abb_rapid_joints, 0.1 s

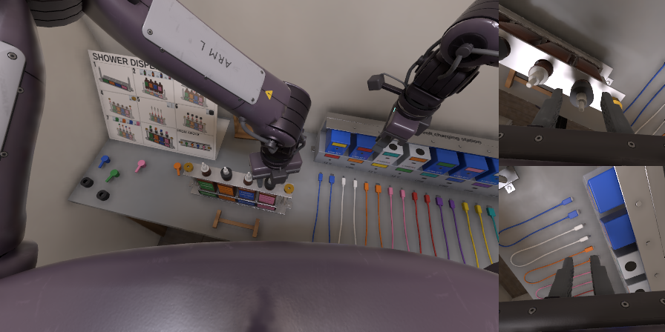R joints 126 65 -129 112 -79 11 76, 430 -335 226, 0 0 -100, 84 -55 0, 22. L joints 122 -10 -128 105 -41 20 -147, 364 -64 152, 0 0 -100, 17 -99 0, 50. Torso joints 806. Base. Camera 121 -4 679, 48 0 -88, -1 -100 0
T_ROB_R: MoveAbsJ [126.2,65.3,-129.2,112.3,-79.3,11.0,76.2], vmax, fine, tool0;
T_ROB_R: g_MoveTo 21.5;
T_ROB_L: MoveAbsJ [121.6,-10.4,-128.1,105.0,-40.6,20.0,-147.0], vmax, fine, tool0;
T_ROB_L: g_MoveTo 49.8;
Set_torso [806.4];
Set_base [0.0,0.0,0.0];

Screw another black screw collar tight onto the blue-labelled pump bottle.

T_ROB_R: MoveAbsJ [126.2,65.2,-129.2,112.4,-79.3,11.0,76.3], vmax, fine, tool0;
T_ROB_L: MoveAbsJ [125.2,-5.6,-126.0,108.4,-42.8,22.3,-143.2], vmax, fine, tool0;
Set_base [0.1,0.1,0.0];
